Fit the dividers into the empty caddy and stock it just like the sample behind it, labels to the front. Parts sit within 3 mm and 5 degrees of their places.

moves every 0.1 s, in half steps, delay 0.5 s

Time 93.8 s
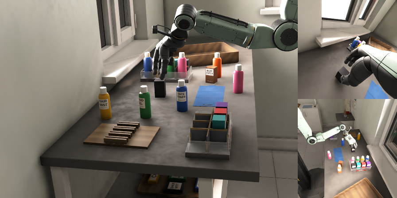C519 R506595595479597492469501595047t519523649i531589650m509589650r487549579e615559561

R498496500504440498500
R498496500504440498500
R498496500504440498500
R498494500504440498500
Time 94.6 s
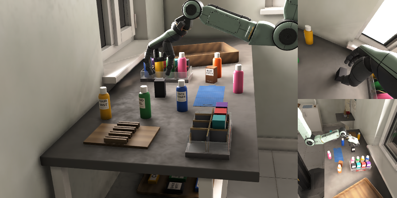C519 R505592595496599486405500531047t519523649i531589650m509589650r487549579e614558567

R498498500504440500500
R498502498504440502500
R498506498504442502500
R500506500504442502500
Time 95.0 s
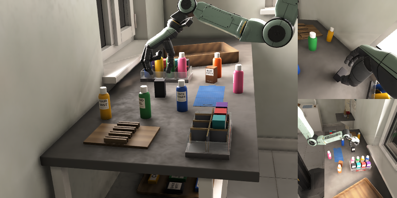C519 R505591595501599490401500485047t519523649i531589650m509589650r487549579e607556573

R500504500504440504500
R500504500504440504500
R500506500502442504500
R500506498502446504500
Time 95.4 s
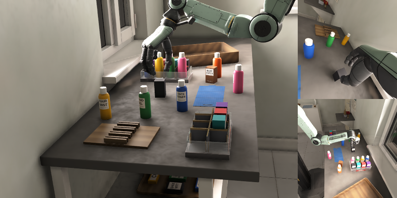C519 R505591594504600495419500442047t519523649i531589650m509589650r487549579e597551579

R500508498502456502500
R500508500500470502500
R500504500500484502500
hold
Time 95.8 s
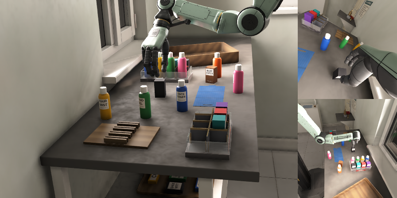C519 R505592595502600499454500411047t519523649i531589650m509589650r487549579e587546584

hold
R500506502500502498500
R500516502
R500524500
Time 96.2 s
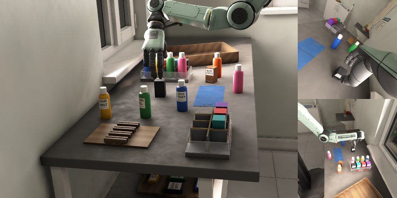C519 R505594594500600500482500402047t519523649i531589650m509589650r487549579e582542586

R500526500
R500524500
R500520500
R502512500
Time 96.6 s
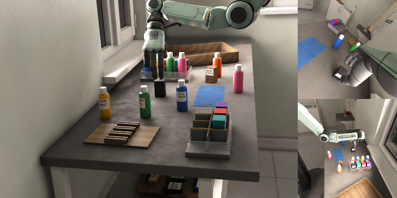C519 R505595594500600500482500402047t519523649i531589650m509589650r487549579e581542586

hold
R500500500
hold
Rt500502500i500498500m500498500
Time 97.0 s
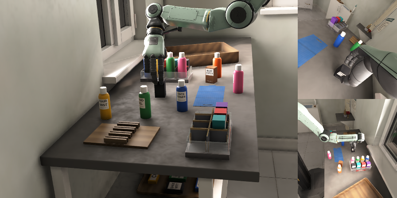C519 R505601594500600500482500402047t519523649i531589650m509589650r487549579e581542586

Rt500506500i500494500m500495500
hold
Rt500505500i500494500m500495500
Rt500504500i500494500m500495500
Rt500504500i500494500m500495500
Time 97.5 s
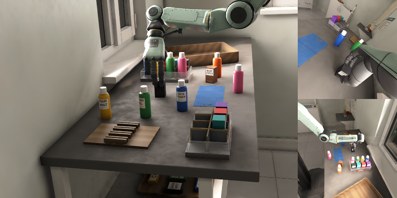C519 R505602594500600500482500402046t519523649i531588650m509589650r487549579e582542586

Rt500499500i500499500m500495500
Rt500502499i500498499m500499499
Rt501507498i499496499m500499499r500500499
Rt501512498i499495499m499498499r500500496
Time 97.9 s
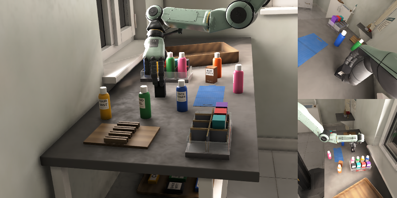C519 R505602594500600500482500402033t519530649i531581650m508582650r487549579e582542586

R500494500t501512498i499495499m499496499
R500470498500506500500i499494498r500500496
R498444492500510500500t501510498m500495498r500500497
R499426478500516500500r500500497
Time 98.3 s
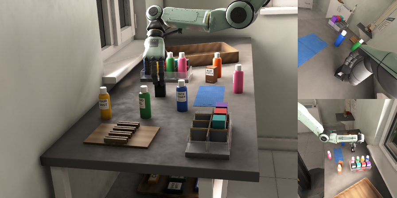C519 R505602594500600500482500402031t519530649i531579650m509580650r487549579e582542586

R497420458500524500500r500501497
R498430434500528500500
R497444414500530500500m500496499r500501497
R499464400500534498500
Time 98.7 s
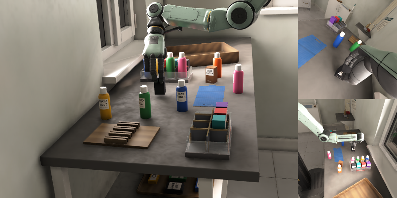C519 R505595594500600500478500402029t519531649i531579650m508580650r487549574e583543585

R502482394498536498500r500501497
R506494392498536500500
R508498394498536502500
R512500396498536502500
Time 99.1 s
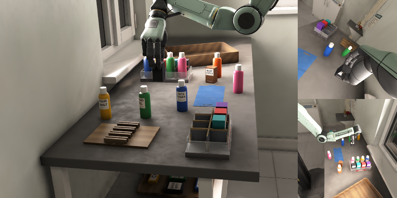C519 R505579580500600501458501409029t519531649i530579650m508580649r487550571e588548578

R514500398498536500500
R517500401500538500500
R519502403500538502500
R523500405498536502500
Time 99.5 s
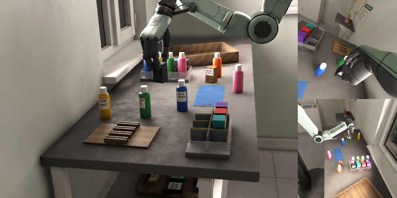C519 R506577557500600501435501424029t519531649i531579650m508580650r487551568e598554566

R525500405498536500500
R527500405498536500500
R531500407500536500500
R533500409500534502500
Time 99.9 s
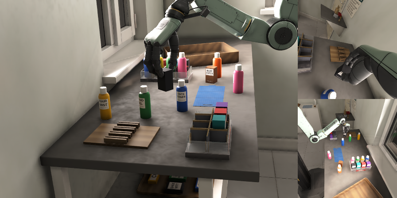C519 R510577534500600501415501447029t519531649i531579650m508580650r487551568e609558558

R535500409498532502500
R539500409498532500500
R543500407498534498500
R547500406498532498500
